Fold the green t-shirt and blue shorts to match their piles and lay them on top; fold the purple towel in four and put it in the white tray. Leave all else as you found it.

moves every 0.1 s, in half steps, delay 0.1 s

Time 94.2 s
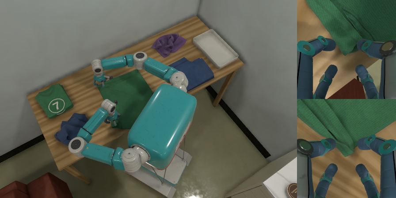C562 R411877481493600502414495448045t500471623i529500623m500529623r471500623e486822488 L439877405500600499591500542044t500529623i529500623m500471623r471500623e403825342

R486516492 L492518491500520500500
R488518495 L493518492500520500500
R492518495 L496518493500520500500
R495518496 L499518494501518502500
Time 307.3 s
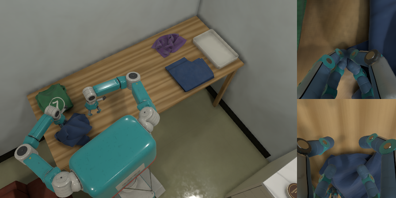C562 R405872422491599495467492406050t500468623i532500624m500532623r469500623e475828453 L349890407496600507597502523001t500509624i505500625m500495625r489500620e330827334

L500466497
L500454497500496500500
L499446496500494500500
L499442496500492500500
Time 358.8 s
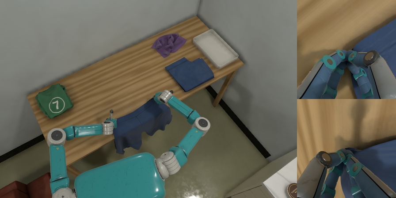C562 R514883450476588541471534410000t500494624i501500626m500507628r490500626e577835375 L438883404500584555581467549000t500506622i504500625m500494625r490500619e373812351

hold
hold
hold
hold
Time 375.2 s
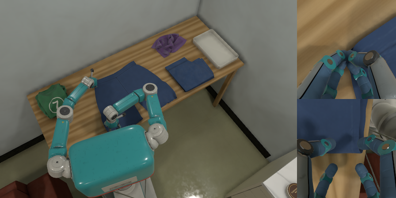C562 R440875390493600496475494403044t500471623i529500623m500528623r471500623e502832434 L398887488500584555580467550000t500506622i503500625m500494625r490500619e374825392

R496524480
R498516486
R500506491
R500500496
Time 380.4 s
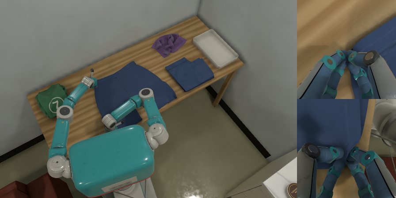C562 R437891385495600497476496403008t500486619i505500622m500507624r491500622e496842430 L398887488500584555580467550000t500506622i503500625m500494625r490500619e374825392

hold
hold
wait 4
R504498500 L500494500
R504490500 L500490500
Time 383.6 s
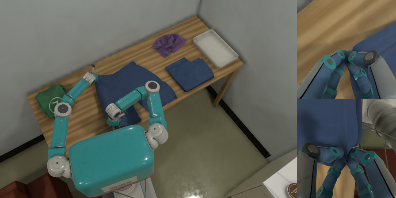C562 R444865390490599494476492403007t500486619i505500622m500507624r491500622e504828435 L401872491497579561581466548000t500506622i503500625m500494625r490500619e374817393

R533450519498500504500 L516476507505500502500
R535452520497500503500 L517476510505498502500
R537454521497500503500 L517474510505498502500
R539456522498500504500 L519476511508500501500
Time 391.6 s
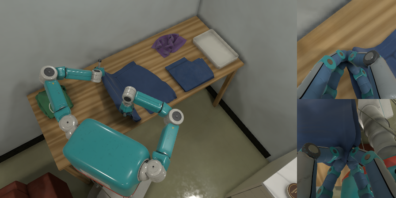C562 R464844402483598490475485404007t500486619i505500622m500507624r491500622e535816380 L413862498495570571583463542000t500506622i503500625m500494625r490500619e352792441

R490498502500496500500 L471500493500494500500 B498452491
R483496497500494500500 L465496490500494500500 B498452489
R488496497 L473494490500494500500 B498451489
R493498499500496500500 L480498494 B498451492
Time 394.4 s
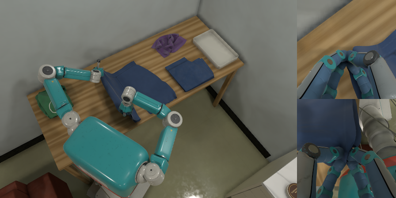C562 R463844403483598490477486404007t500486619i505500622m500507624r491500622e532815377 L410862497494570571582463543000t500506622i503500625m500494625r490500619e350792443

hold
hold
hold
hold
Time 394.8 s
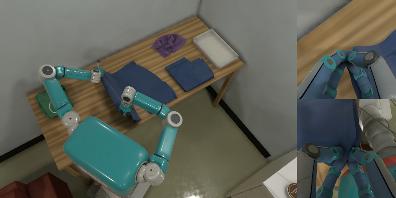C562 R463844403483598490477486404007t500486619i505500622m500507624r491500622e532815377 L410862497494570571582463543000t500506622i503500625m500494625r490500619e350792443

hold
R503494501 L500494500
R506490503e505482497 L504492503
R512486505e511472494 L510490506497500499500
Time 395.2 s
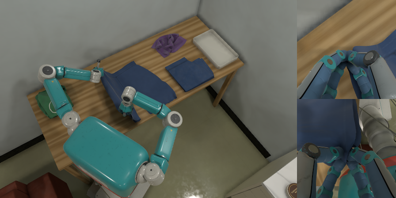C562 R463844403483598490477486404007t500486619i505500622m500507624r491500622e532815377 L411861497494570571582463543000t500506622i503500625m500494625r490500619e350792443

R514484506e513474495 L513490507
R518480509e512478496 L514488509497500499500e509506504
R522476511501500497500e512472494 L516484510497500499500e514496506
R525472514e513458491 L521480514497500499500
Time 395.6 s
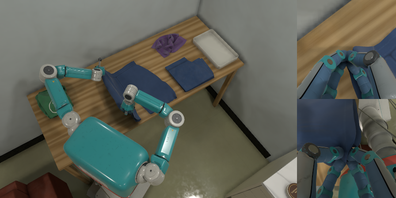C562 R466841405483598490477486404007t500486619i505500622m500507624r491500622e535810376 L413860499495572570582463544000t500506622i503500625m500494625r490500619e351792444

R530476514 L523484513495500498500
R532472519 L524482517495500498500
R535470520501500497500 L528482519495500498500
R540470520e515462485 L532480519495500498500
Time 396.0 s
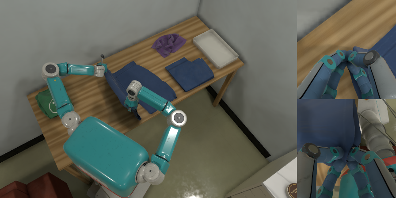C562 R472836409484598491477487404007t500486619i505500622m500507624r491500622e538803374 L418857502495574567582464545000t500506622i503500625m500494625r490500619e356791446

R541472524e513462486 L532480519495502498500
R545474526501502497500e511478490 L533482521494502497500
R546478528e511488490 L533486524492500497500
R548482527503500496500e508490494 L533488524493500499500
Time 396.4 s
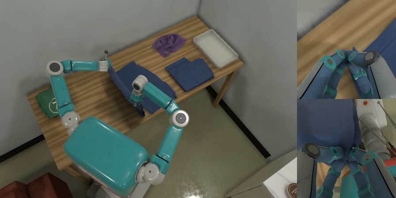C562 R482831414485598491476488404007t500486619i505500622m500507624r491500622e540797372 L426853506497577563581465546000t500506622i503500625m500494625r490500619e362789448

R548488527e509486491 L533492521493500499500
R548490527503500496500e508476489 L533492521495500498500
R548494527503502496500e505482493 L531496520496500497500
R549500529502500495500e503494496 L531500520
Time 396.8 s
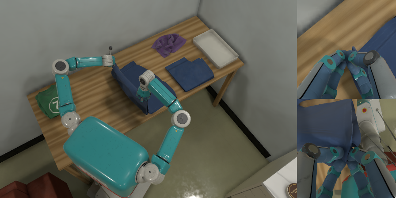C562 R492828421487599493476489403007t500486619i505500622m500507624r491500622e542794370 L433852511497581559581467548000t500506622i503500625m500494625r490500619e370789451

R549504529503500494500 L532502522497500499500
R551506530503500494500 L532502522
R554510531503500494500 L531504520499500498500
R552514532503500492500 L532506522
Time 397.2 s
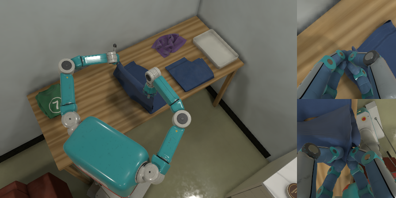C562 R503829427490599495476492403007t500486619i505500622m500507624r491500622e542793370 L440853516498582557581468549000t500506622i503500625m500494625r490500619e378791453

R550516531504502491500 L531508520499502498500
R550516531505502493500 L531508520
R550518531503500494500 L528508519499500498500
R549520529503500494500 L526510520
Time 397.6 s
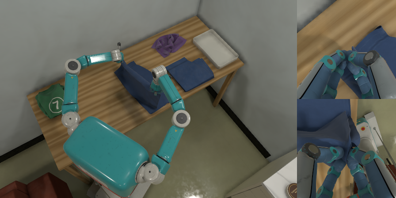C562 R514833434495600497475496403007t500486619i505500622m500507624r491500622e542795370 L448855521500583556581467549000t500506622i503500625m500494625r490500619e386794455

R545522526503500494500 L525510518499500498500
R542522525504500491500 L524508517
R541522524506500490500 L522510516
R536526522506500490500 L519514515502500499500
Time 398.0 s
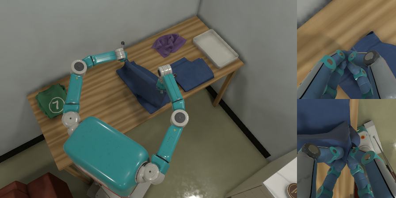C562 R524838441499600500475499403007t500486619i505500622m500507624r491500622e540798372 L454857525501583555580467549000t500506622i503500625m500494625r490500619e394798455

R536530522506502490500 L521514514505500497500
R536534522505502488500 L519514515505502497500
R535540520505500488500 L516518514505502497500
R532544519506500490500 L516520514505500497500
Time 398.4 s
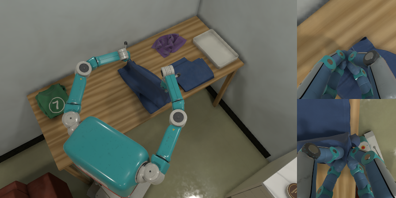C562 R532844446506600504475505403007t500486619i505500622m500507624r491500622e538801373 L459861528502582557580464548000t500506622i503500625m500494625r490500619e400802456

R532544517506500490500 L515520512506500499500
R528544515506500490500 L514520511506500499500
R525542514506502490500 L512520510504500498500
R522540511506502490500 L509516509504500498500
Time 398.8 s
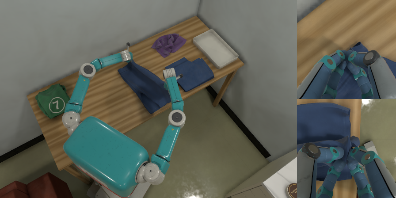C562 R539854450512599508476510403007t500486619i505500622m500507624r491500622e538806374 L463866531504580560580462546000t500506622i503500625m500494625r490500619e405807455

R521538510504500491500 L508514507504500498500
R515532508503500494500 L505514506504500498500
R513528507503502494500 L503512505
R512526505503502494500 L501508506504500500500
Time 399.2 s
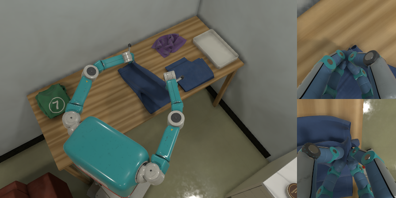C562 R543862453518598511477515404007t500486619i505500622m500507624r491500622e537810375 L466870532505579561579459546000t500506622i503500625m500494625r490500619e408810455

R511522503 L502506504
R507516501503500496500 L501506502
R504512500 L499504503
hold
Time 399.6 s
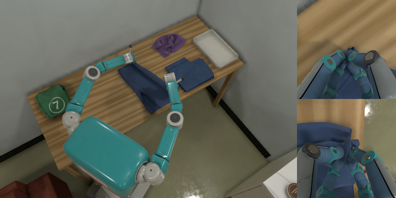C562 R545867454520597512477517404007t500486619i505500622m500507624r491500622e536813376 L467873533506578562579459545000t500506622i503500625m500494625r490500619e410812454

R502500499
hold
hold
hold
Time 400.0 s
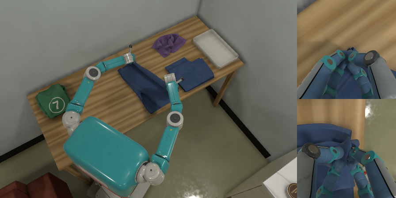C562 R545868455521597513477517404007t500486619i505500622m500507624r491500622e536814376 L467873533506578562579458545000t500506622i503500625m500494625r490500619e411813454

hold
hold
hold
hold
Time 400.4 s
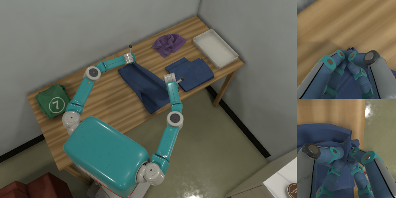C562 R545868455521597513477517404007t500486619i505500622m500507624r491500622e536814376 L467873533506578562579458545000t500506622i503500625m500494625r490500619e410813454

R497494495 L492494497
R492488493498500501500 L489492497
R487482489497500504500 L486488494498500501500
R482478487497502506500 L483484493
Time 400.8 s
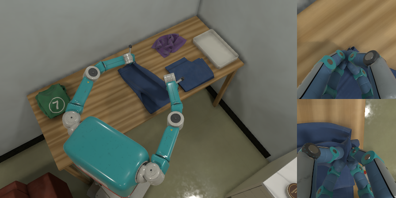C562 R545867454520597512477517404007t500486619i505500622m500507624r491500622e537813375 L467873533506578562579459545000t500506622i503500625m500494625r490500619e409812455

R479472481495502507500 L481482490497500504500
R474466480495500507500 L476480488497498504500
R468462476494500510500 L472478485496498505500
R461460473493502513500e513478491 L468476483496498505500
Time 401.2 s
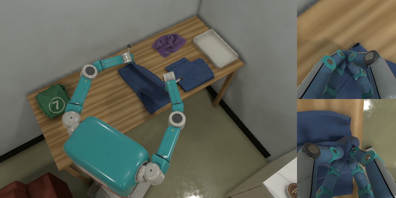C562 R540862451515598509477512404007t500486619i505500622m500507624r491500622e539811374 L464870531504580560580461546000t500506622i503500625m500494625r490500619e405809455

R459458472493502513500e510474493 L468476481496498505500e473470500
R458460470491500514500 L467476479496498505500
R457460468491500514500 L467474479496498505500
R455466469491500514500 L467478479494498505500
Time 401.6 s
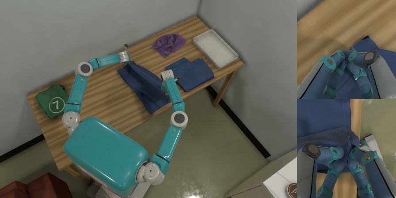C562 R531854446505600504476505403007t500486619i505500622m500507624r491500622e541806373 L457866527501582558580465548000t500506622i503500625m500494625r490500619e399803456

R455468469491502514500 L465480480494498505500
R455470469491502514500 L465482480496500505500
R452474468491500514500 L464482478496498505500
R451476467491500514500 L463482476494498505500
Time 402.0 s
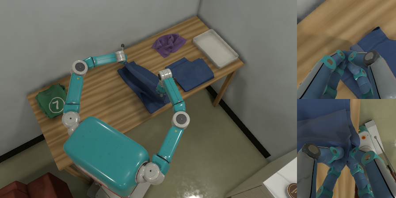C562 R521847439495600497475496403007t500487619i505500622m500507624r491500622e542804372 L451863523498584554581470550000t500506622i503500625m500494625r490500619e392799456

R454480467493500513500 L463484476494498505500
R454480467493500513500 L466484477497498506500
R450480468493500513500e507498496 L466486477498498505500
R449480466493500513500e505496497 L464488478497498506500
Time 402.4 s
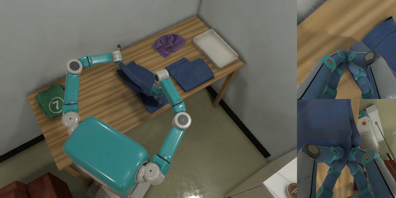C562 R511843432486599492476488404007t500487619i505500622m500507624r491500622e544804371 L443860518494586551581475552000t500506622i503500625m500494625r490500619e386795455

R449482466493500513500 L463488476497498506500
R449486466492500511500 L465488475497498506500
R449486466492500511500 L466488477497498506500
R450488468494500510500 L466490477
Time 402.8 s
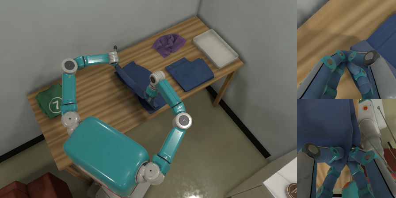C562 R500840425477596487478481404006t500487619i505500622m500506624r491500622e545804371 L436858513489586549582480554000t500506622i503500625m500494625r490500619e380792454

R456490471494502510500 L469492480497500504500
R461492473494502510500 L473492482497498504500
R466494477496500509500e502502499 L477494485497498504500
R472494481496500506500 L480494488497498504500
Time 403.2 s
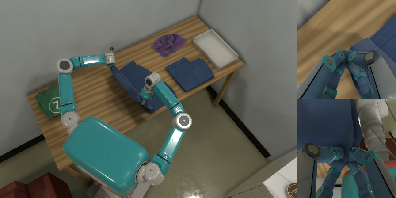C562 R490838419470594482478475406006t500487619i505500622m500506624r491500622e545806371 L429857509486587547582483555000t500506622i503500625m500494625r490500619e374790452

R479494486497500504500 L486496489
R486496489499500503500 L489496492
hold
hold
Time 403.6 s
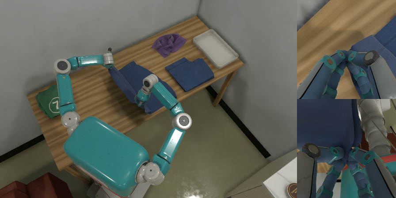C562 R485838416467592480480473406006t500487619i505500622m500506624r491500622e544806371 L426856507484587546582485556000t500506622i503500625m500494625r490500619e371790451

R499498498
hold
hold
hold
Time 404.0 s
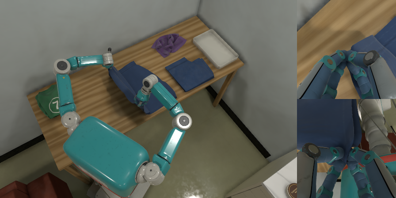C562 R485838416467592480480473406006t500487619i505500622m500506624r491500622e544806371 L426856507484587546582485556000t500506622i503500625m500494625r490500619e371790451

hold
hold
hold
hold
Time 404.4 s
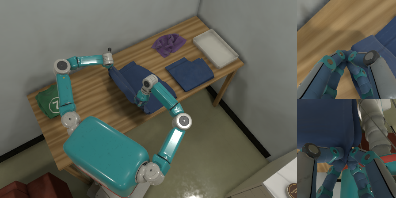C562 R485838416467592480480473406006t500487619i505500622m500506624r491500622e544806371 L426856507484587546582485556000t500506622i503500625m500494625r490500619e371790451

hold
hold
hold
R492498493 L494498496
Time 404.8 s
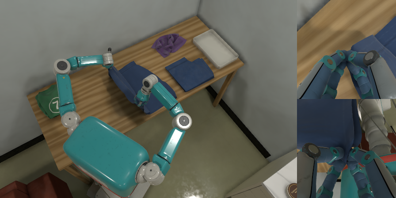C562 R485838416467592480480473406006t500487619i505500622m500506624r491500622e544806371 L426856507484587546582485556000t500506622i503500625m500494625r490500619e371790451

R484500486 L489500492
R472502481 L482502487
R463502476 L478504484
R459504472 L476506483
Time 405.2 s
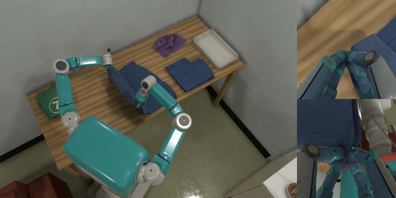C562 R482839414467592480480473406006t500487619i505500622m500506624r491500622e544807371 L424857506484587546582485556000t500506622i503500625m500494625r490500619e369790451

R459504472 L474504484
R459504472 L473504482
R457504473 L473506482
R459504472e491498505 L476506483
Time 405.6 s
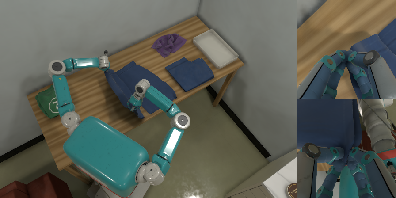C562 R473840408467592480480473406006t500487619i505500622m500506624r491500622e542808372 L419859502484587546582485556000t500506622i503500625m500494625r490500619e363790449

R462502475 L478504484
R471502479 L482502487
R478500484 L486500491
L493500495
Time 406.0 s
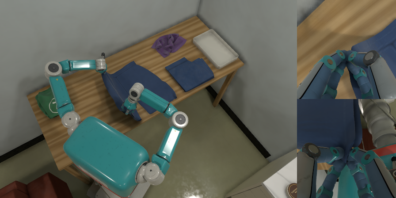C562 R465841403467592480480473406006t500487619i505500622m500506624r491500622e540808374 L414860499484587546582485556000t500506622i503500625m500494625r490500619e359790447

R496498497
hold
hold
hold
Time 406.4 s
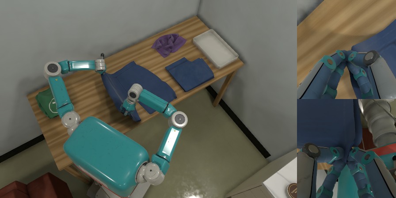C562 R464842403467592480480473406006t500487619i505500622m500506624r491500622e539808374 L413861499484587546582485556000t500506622i503500625m500494625r490500619e358790447

hold
hold
hold
hold
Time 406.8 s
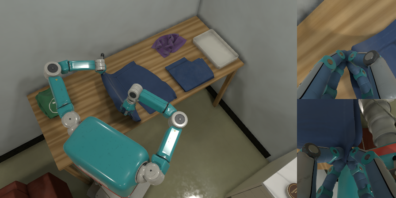C562 R464842403467592480480473406006t500487619i505500622m500506624r491500622e539808374 L413861499484587546582485556000t500506622i503500625m500494625r490500619e358790447

hold
R505496502 L503496501
R510494506 L505496502
R519492511 L510498506e516494505
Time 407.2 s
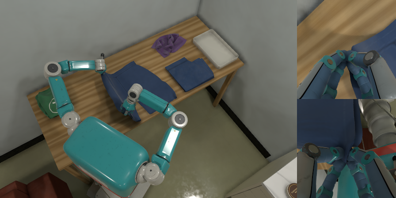C562 R464842403467592480480473406006t500487619i505500622m500506624r491500622e539808374 L413861499484587546582485556000t500506622i503500625m500494625r490500619e358790447

R525490514 L514498509
R532488519 L519496511
R537488524 L522496511
R539488523 L523498513
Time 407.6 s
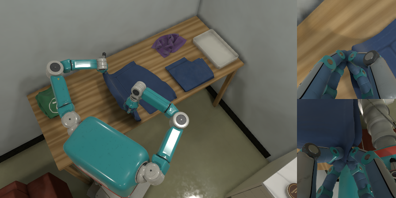C562 R469840406467592480480473406006t500487619i505500622m500506624r491500622e541808373 L417861501484587546582485556000t500506622i503500625m500494625r490500619e362790448

R539488523 L523498513
R540486525 L523496515
R540486525 L521496514
R539486523500500500500 L523498513
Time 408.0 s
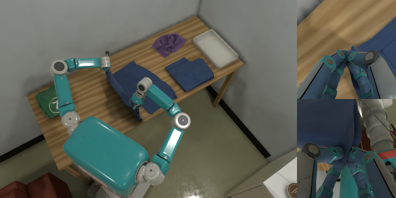C562 R478838412467592480480473406006t500487619i505500622m500506624r491500622e543807372 L422861504484587546582485556000t500506622i503500625m500494625r490500619e367790450

R539488523e504488498 L523498513
R540488525 L523496513
R539486523 L521496514
R535488520 L518496513
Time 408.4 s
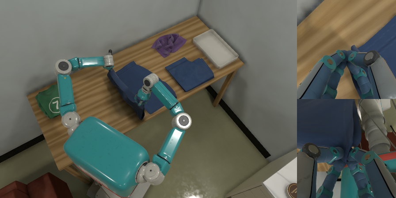C562 R487836418466592480480472406006t500487619i505500622m500506624r491500622e544806371 L427861507484587546582485556000t500506622i503500625m500494625r490500619e373792452

R529490517 L516498510
R520492512 L511498508
R513492507 L506498504
R505494502
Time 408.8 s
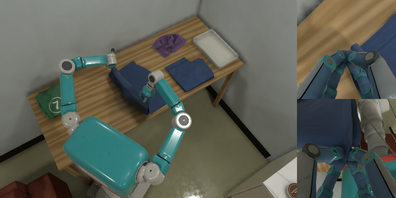C562 R493835422466592480480473406006t500487619i505500622m500506624r491500622e544805371 L431861510484587546582485556000t500506622i503500625m500494625r490500619e377793453

hold
hold
hold
hold
